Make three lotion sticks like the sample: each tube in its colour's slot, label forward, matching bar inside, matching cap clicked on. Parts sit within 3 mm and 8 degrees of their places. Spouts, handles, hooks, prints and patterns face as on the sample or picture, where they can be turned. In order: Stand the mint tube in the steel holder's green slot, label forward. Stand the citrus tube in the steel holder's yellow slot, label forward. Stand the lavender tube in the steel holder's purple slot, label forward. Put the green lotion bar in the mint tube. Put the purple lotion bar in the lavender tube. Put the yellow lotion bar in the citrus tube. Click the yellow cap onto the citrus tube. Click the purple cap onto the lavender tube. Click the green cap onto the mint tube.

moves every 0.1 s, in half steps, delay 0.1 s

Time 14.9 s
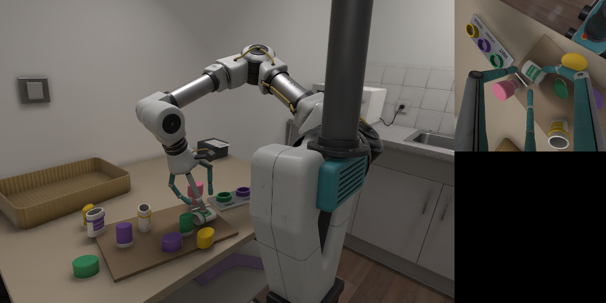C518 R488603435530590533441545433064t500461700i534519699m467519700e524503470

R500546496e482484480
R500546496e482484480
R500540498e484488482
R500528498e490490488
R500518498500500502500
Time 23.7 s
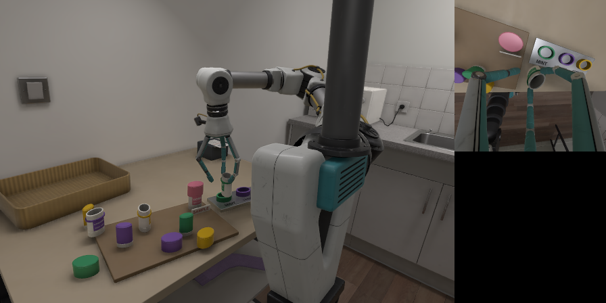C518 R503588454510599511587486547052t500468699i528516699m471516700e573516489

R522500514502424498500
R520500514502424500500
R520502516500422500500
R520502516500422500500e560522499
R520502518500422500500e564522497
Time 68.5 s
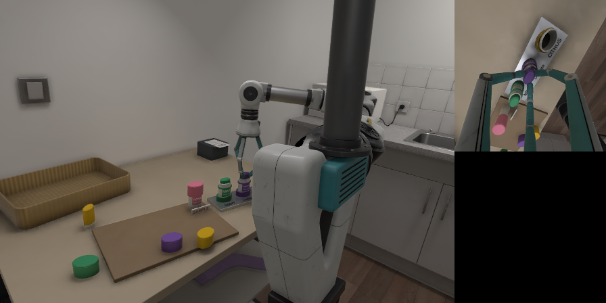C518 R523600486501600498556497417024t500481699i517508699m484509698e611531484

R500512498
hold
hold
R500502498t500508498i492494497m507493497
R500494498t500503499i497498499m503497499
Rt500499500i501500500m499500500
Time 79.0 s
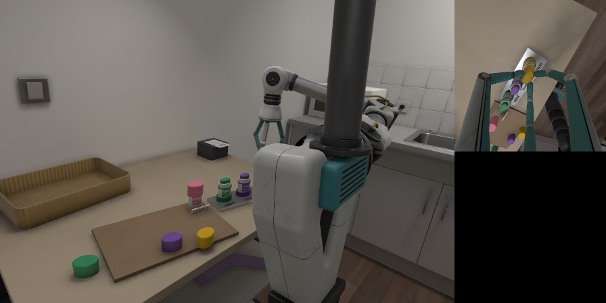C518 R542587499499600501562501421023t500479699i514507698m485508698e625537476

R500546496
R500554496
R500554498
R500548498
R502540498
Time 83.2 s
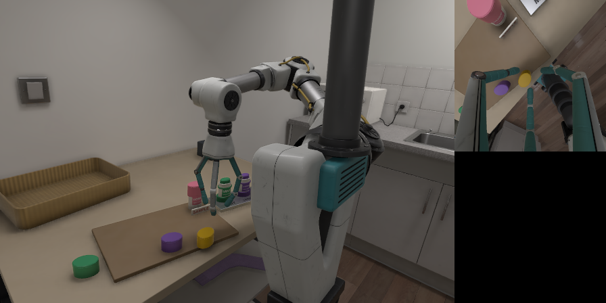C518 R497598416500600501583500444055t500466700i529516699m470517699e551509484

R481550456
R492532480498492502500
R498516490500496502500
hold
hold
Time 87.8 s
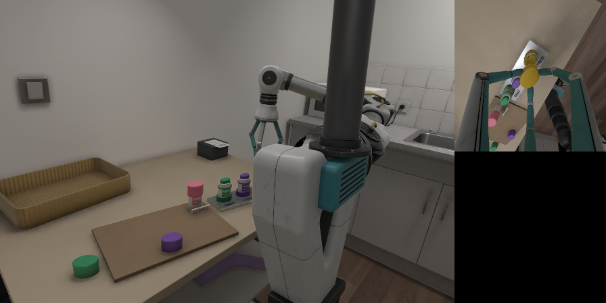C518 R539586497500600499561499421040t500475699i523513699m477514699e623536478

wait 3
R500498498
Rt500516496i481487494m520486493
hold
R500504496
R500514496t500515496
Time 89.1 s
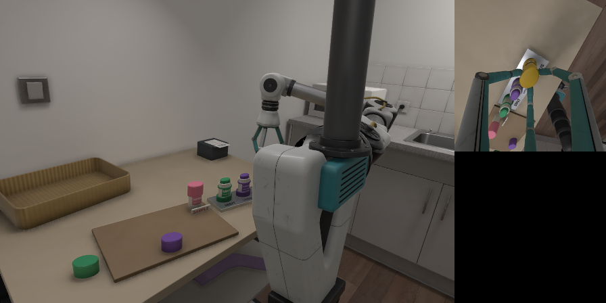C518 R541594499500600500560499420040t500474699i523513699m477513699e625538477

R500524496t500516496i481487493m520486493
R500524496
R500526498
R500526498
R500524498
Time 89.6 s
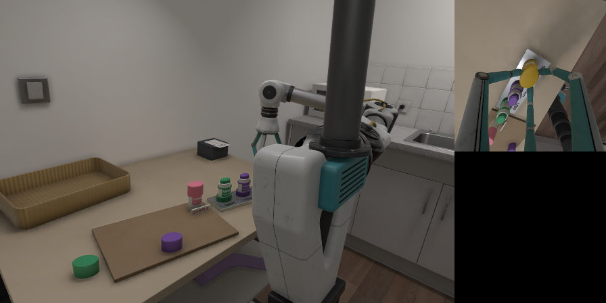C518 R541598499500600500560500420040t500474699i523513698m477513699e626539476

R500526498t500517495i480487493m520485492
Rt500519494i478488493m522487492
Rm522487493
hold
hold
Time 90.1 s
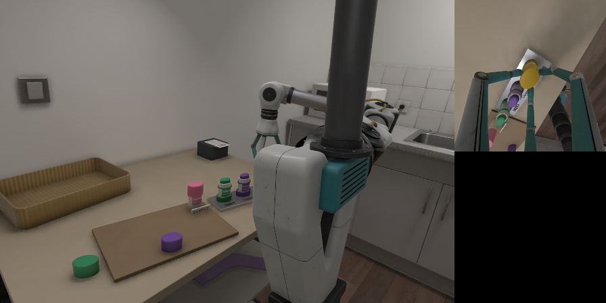C518 R541599499500600500560500420039t500475698i523514698m478515698e626539476

R502504498t500513497i483490496m516489496
R502490498t500504499i494496499m506496499
R502488498t500499500i501500500m499500500
Rt500499500i501500500m499500500
Rt500498500i501501500m499501500
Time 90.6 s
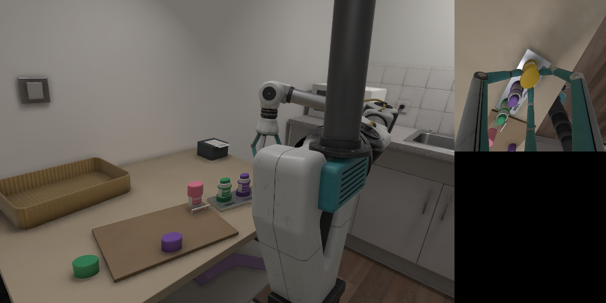C518 R541599500500600500560499420043t500473698i524515698m476516698e625539476

Rt500498500i502501500m499501500
Rt500497500i502501500m498501500
Rt500498500
Rt500498500
Rt500497501i502501501m498500501
R500492496t500497501m498500501
R500480498t500497501i502501501m498500501
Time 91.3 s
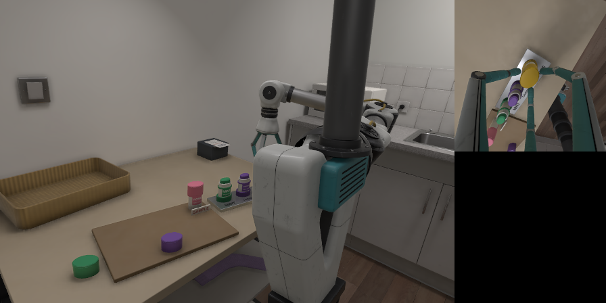C518 R541598499500600500560500420051t500468698i527517699m473517699e625539476

R492464488500502500500i502500500m499500500
R480452470m499500500e486482506
R461450441500504500500i501500500e476474512
R441460413500504500500e462466517
R426472393500506500500e452460525
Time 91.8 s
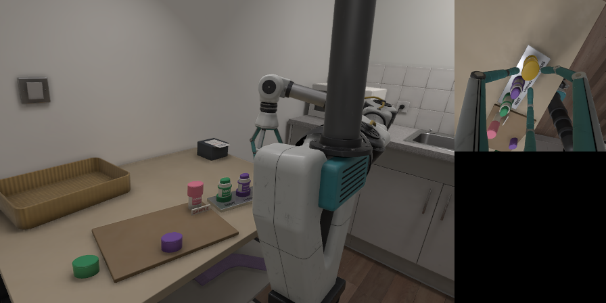C518 R538591494500600500559500419055t500466699i530517699m471517699e622535478

R418484381500506500500
R416488377500508500500
R416492375500508500500
R416494375498508500500
R414496375498508502500e400452527
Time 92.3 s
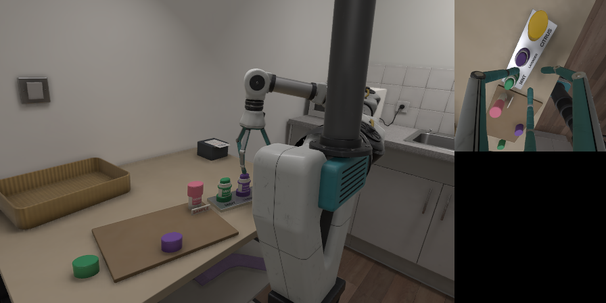C518 R521588472500600501555500416055t500466699i530517699m471517699e606525485

R414498375498508502500e392450522
R416498373e378446514
R416498373500506500500e370446510
R416500375500506500500e362450502
R416500375500508500500e358454494
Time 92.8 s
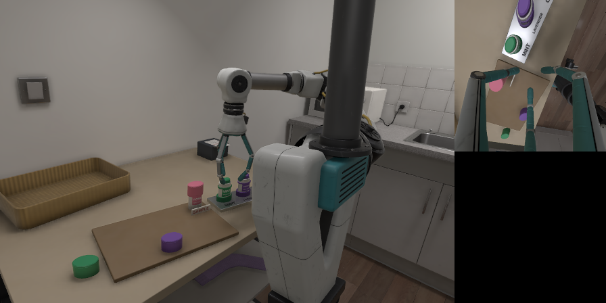C518 R503588446500600501550500414055t500466699i530517699m471517699e579514488

R416504375498508502500e358458484
R414508375498508502500
R416514375498508502500
R416522375
R418532379500508502500
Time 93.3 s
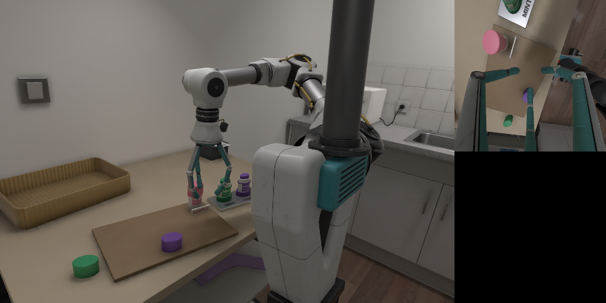C518 R488590424500600501546500411055t500466699i530517699m471517699e548505482

R426546387e365498448
R435560403500508502500e381512450
R453564427e411516461
R471560456498506500500
R486542476
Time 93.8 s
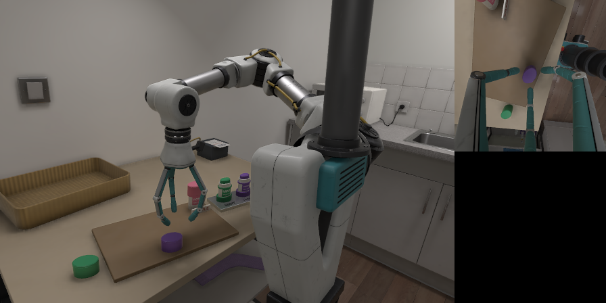C518 R474600405500600501542501409055t500466699i530517699m471517699e525506473

R496524490
R500510494500502502500
hold
hold
hold
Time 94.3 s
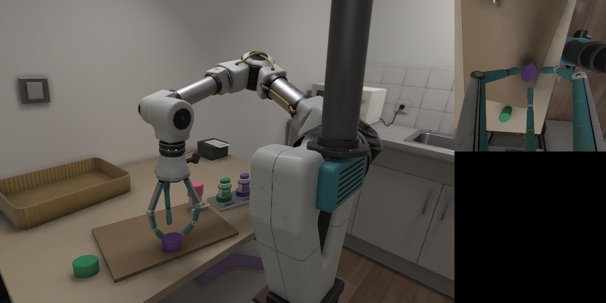C518 R473605404500600500540500409055t500466699i530517699m471517699e524508472

hold
R500510498
R500522498
R500534498
R500538498t500502500i498499500m502499500
R500534498t500504500i496498500m504498500
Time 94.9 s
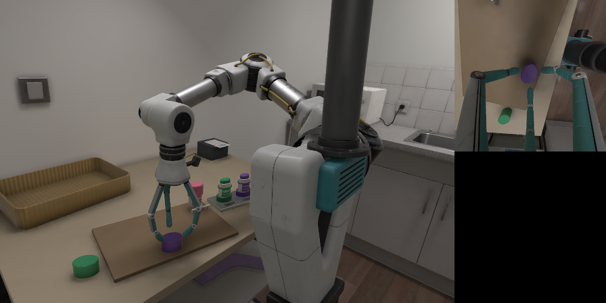C518 R473608404500600500540500408055t500466699i530517699m471517699e522510473

R500524496i496498500
R500512496t500504500i496498500m504498500
Rt500504500i496498500m503498500
Rt500502500m503498500
R500500498t500508498i488493497m512493497
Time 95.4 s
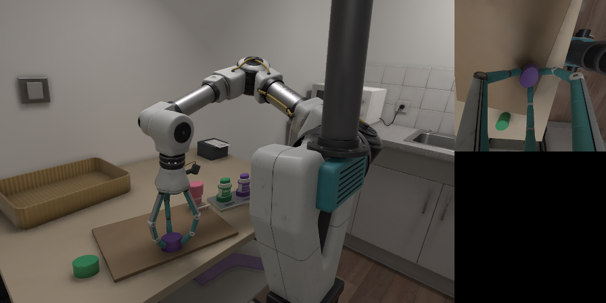C518 R473612404500600500540500409042t500472699i523514699m477514699e521512472

Rt500516495i480488493m521488493
Rt500519494i477486491m524486491
Rt500518495
Rm522486492
R500492498i478485492
R500478498500498500500
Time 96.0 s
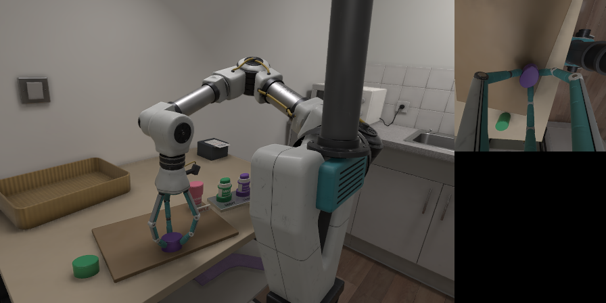C518 R473612404500600500540500408039t500474698i522514699m478514699e521512473

R504452502500496500500
R508422510500494500500
R520400528500492500500
R535392553500492500500
R551400579500492500500
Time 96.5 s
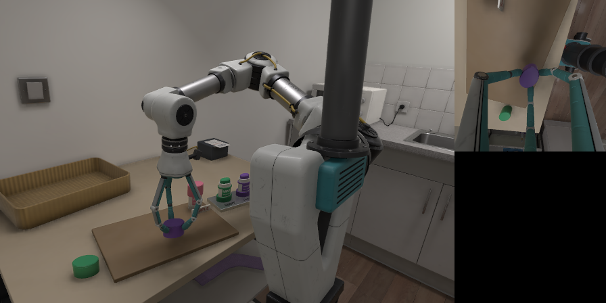C518 R476596409499600500544500410039t500474698i522514699m478514699e530506475

R565416601500492500500e641488550
R572438613500492498500e651500550
R576454621502492498500e657516548
R580470625502492498500i479484492e655532540
R580480627502492498500e656544534
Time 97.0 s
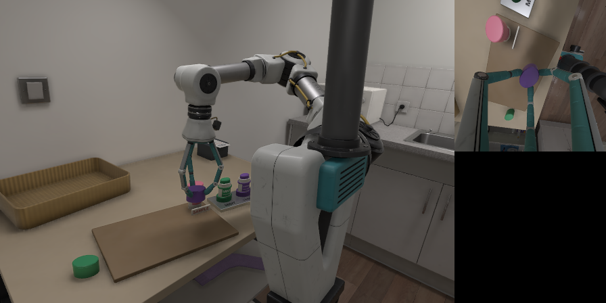C518 R490586432499600500549500413039t500474698i522514699m478514699e559506485

R580488627e654548524
R580492627502494500500e652554514
R582496627502492500500e646556504
R582498629502492500500e638560496
R582500629502492498500e626560490
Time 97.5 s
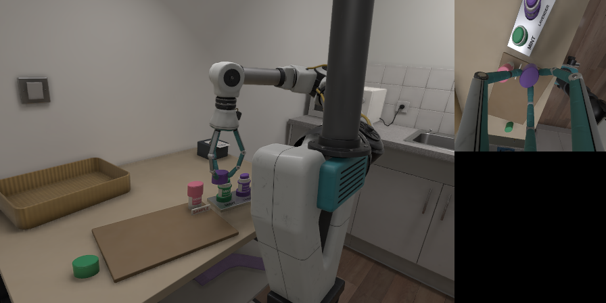C518 R505585456499600500553500415039t500474698i522514699m478513699e588516488

R580502629500492498500e618556484
R578504625500492498500i479484492m521485492
R574506617502492500500
R565510599502492500500
R547512573
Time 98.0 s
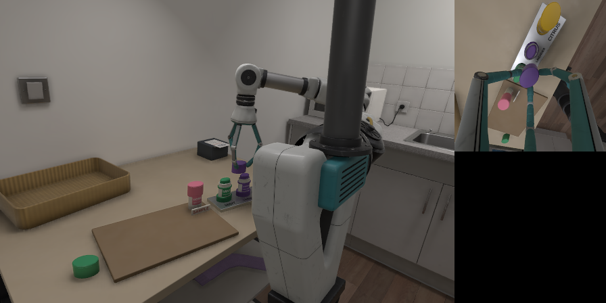C518 R520586480499600499557500418039t500474698i522513699m478513699e608526484

R529510544502496498500
R514506522
hold
hold
hold
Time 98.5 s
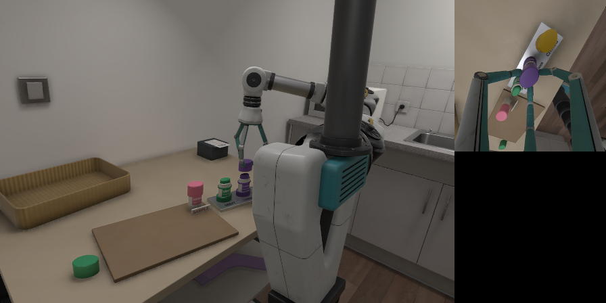C518 R523588486500600500559500419039t500474698i522513699m478513699e611529483

hold
R500510496
R502522496
R502534496
R500538496
R500534496
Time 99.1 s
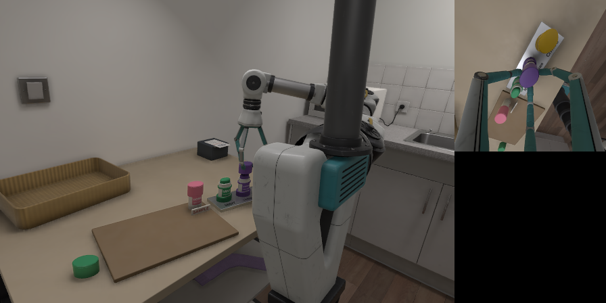C518 R524591486500600500559500419039t500474698i522513699m478513699e611530483

R500528496
R500524498
R500524498t500517496i480483492
R500526498
R500528496
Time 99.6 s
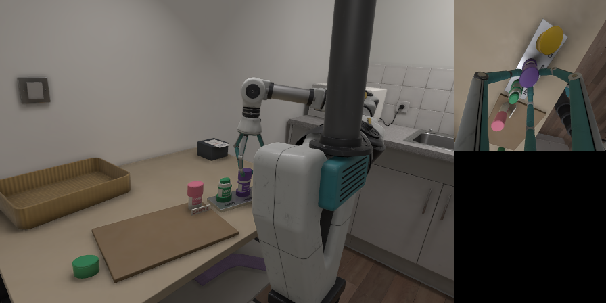C518 R524597486500600500559500419039t500473699i523513699m478513699e612532483

R500526496
R500526498
Rt500518495i478485492m519486493
R500524500i477488493m521488493
hold
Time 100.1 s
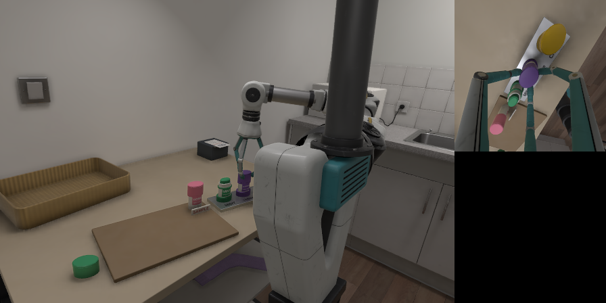C518 R523599486499600501559501419039t500473698i523512698m479513698e612532483

hold
hold
hold
R504502498t500513497i484489495m514489495
R502490498t500504499i495496499m505496499
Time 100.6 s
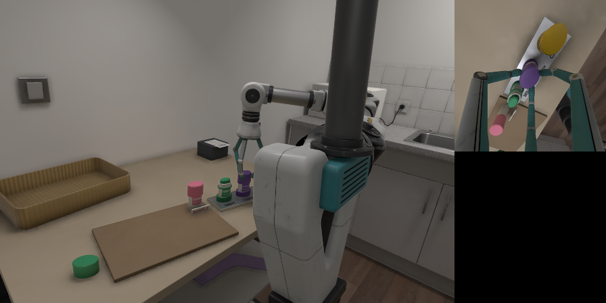C518 R523600486499600501559501419038t500474698i521515698m481515697e612532483

R502486498t500499500i501500500m499500500
Rt500499500
Rt500499500i502501500m499501500
Rt500498500i502501500m499501500
Rt500497500i503501500m497501500
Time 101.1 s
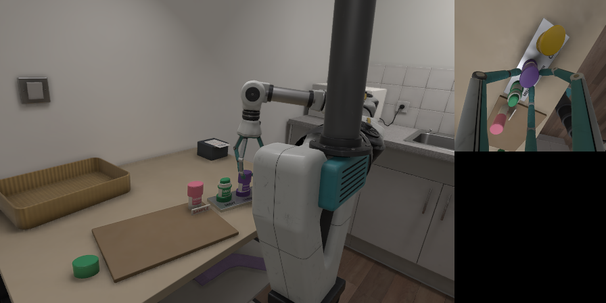C518 R523598486500600500559500419044t500471698i524516698m479516698e612532483

Rt500498500i502501500m498501500
Rt500501500
R500496496t500500501i501500500m497501500
R500484496t500499501i502500501m495500501
R498470494t500497501i503500501m495500501e504488496
R484450480m496500501
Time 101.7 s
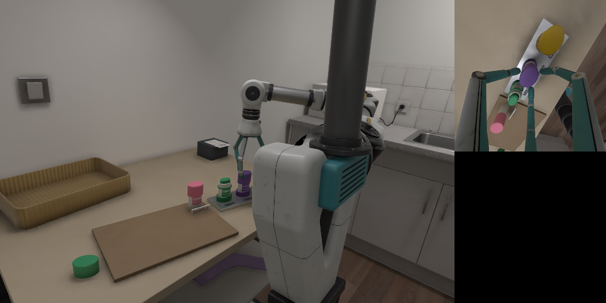C518 R523596486500600500559500419053t500467699i528517699m472517699e612532483

R467436462500502500500
R441440433500506500500t500499500
R419452409500508500500
R406470393500508500500
R400480385500508500500e386444518
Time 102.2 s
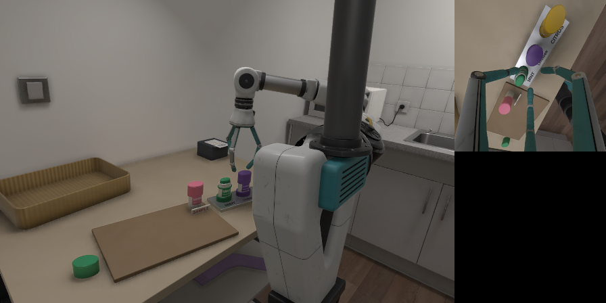C518 R512587474500600500556501417055t500466699i529517699m471517699e599523487

R398488382500508500500i501500500
R398490382500510500500
R398494382500510500500
R398496380498510500500
R398498380498510502500e362464484
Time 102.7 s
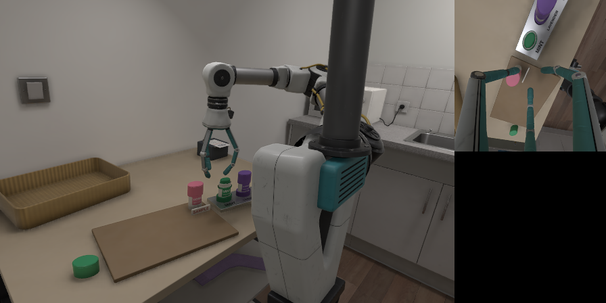C518 R492585452501600501551501414055t500466699i530517699m471517699e572512488

R398498380498510502500e362462474
R398498382500510502500
R398498382500508502500
R398500382500508502500
R398500380500508502500
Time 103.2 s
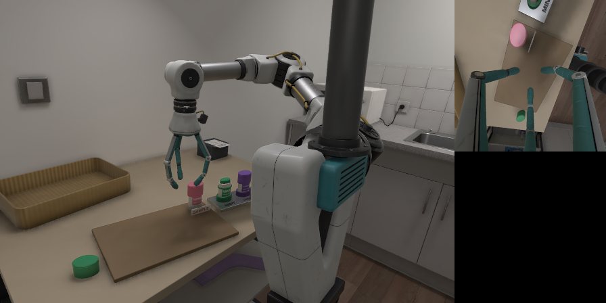C518 R472585429500600501545501411055t500466699i530517699m471517699e543505480

R398500380498510500500e369484432
R396500380498510502500
R396506382500510502500
R398510382500510502500
R400518383500510502500
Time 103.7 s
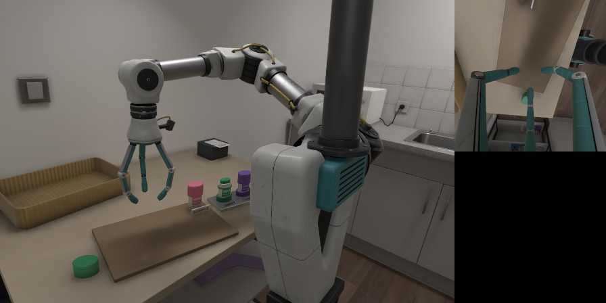C518 R451586407500600501539500408055t500466699i530517699m471517699e517503465

R400528385500508502500
R404544389500508502500
R409560397500508502500
R425578413500510502500
R443588431500510502500
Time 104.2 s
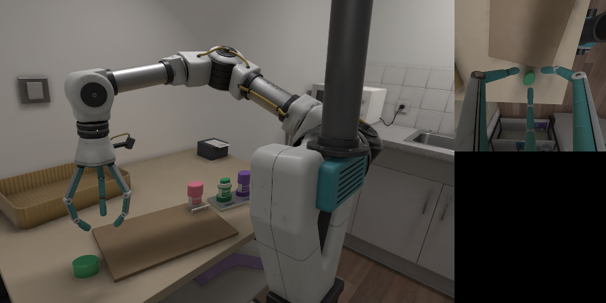C518 R433595386501600501534500406055t500466699i530517699m471517699e496508446

R465582455500508502500
R482564476500506502500
R492538490
R498518496
hold
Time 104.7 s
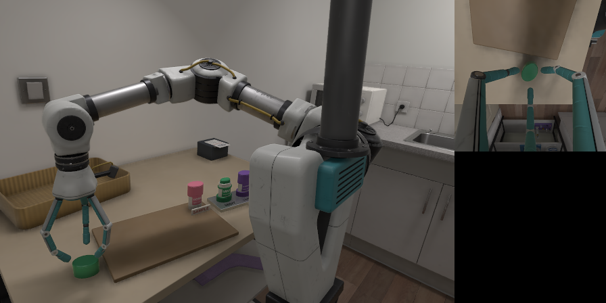C518 R428607381500600501530501405055t500466699i530517699m471517699e491515441

hold
hold
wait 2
R502510498
R502522498500502500500
R502534498
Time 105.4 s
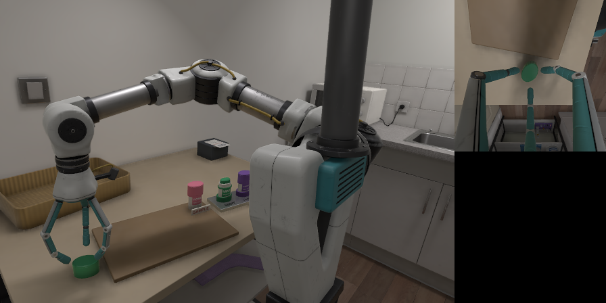C518 R428609381500600500530501404055t500466699i530517699m471517699e490516441

R502540498t500502500i498499500m502499500
R500534498500500500500t500505500i496498500m503498500
R500526498
Rt500505500i496498500m503498500
Rt500504500i496498500m503498500
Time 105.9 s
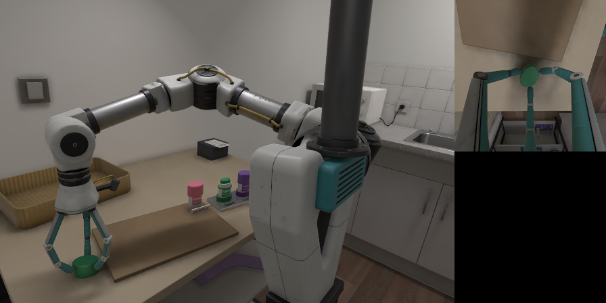C518 R428615381500600500529500404046t500471699i526515699m474515699e489519441

Rm503498500
Rt500506498i492495498m507496498
Rt500513496i483490495m516490495
Rt500519494i476486491m524486492
R502496498
R502486498500498500500i478486492
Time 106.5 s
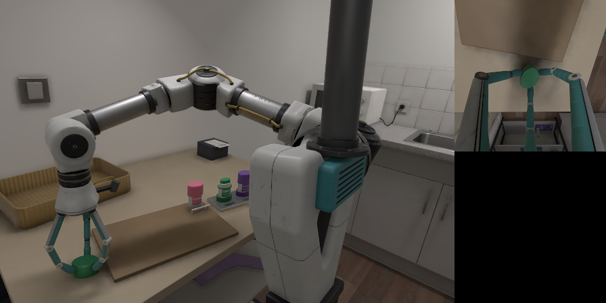C518 R428615381500600500529500404040t500475698i522514699m477514699e489519441

R502470498m522486492
R504440502500496500500
R510414508500494500500
R522392522500492500500
R535382539500492500500
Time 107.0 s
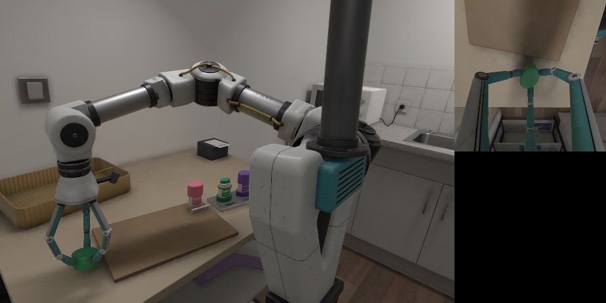C518 R429606382500600500531500405039t500475698i522514699m477514699e492513443

R553388561500492500500e565438557
R567400577500492500500e579442569
R581420591500492498500
R587438599500492498500
R592456605500492498500
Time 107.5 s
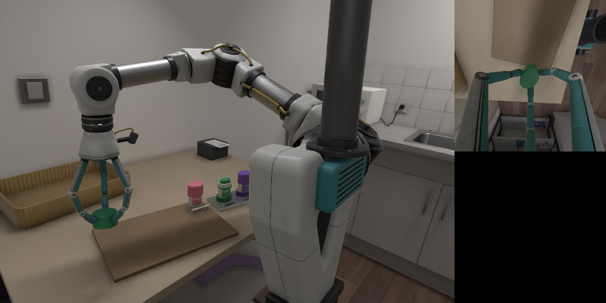C518 R440587395499600500537500407039t500475698i522514699m477514699e508503457

R594468609500492498500
R594480609502492498500
R594486609502492498500
R596492609502492498500i478485492m522485492
R596496611500492500500
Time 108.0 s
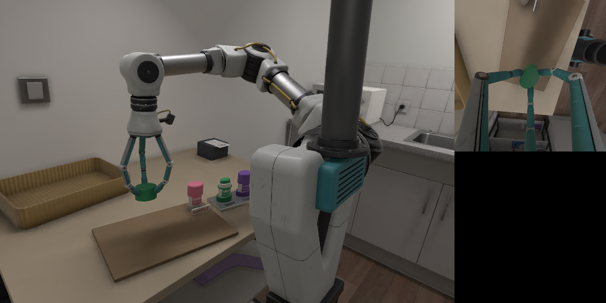C518 R458582417500600500542500409039t500475698i522514699m477514699e530503474

R596498611500492500500e631522562
R596498611500492498500e635526556
R596498609502492498500e635526546
R596500609502492498500e637534540
R596502609e638538532
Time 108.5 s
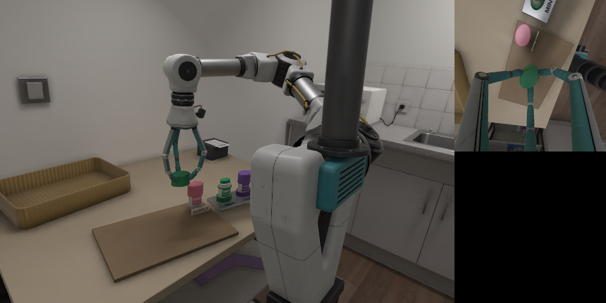C518 R477581440499600500547500411039t500475698i522513699m477514699e557507485

R594504609500492500500e640542524
R596506609500492498500
R594508609500492498500
R589514603502492498500
R579520591502492500500
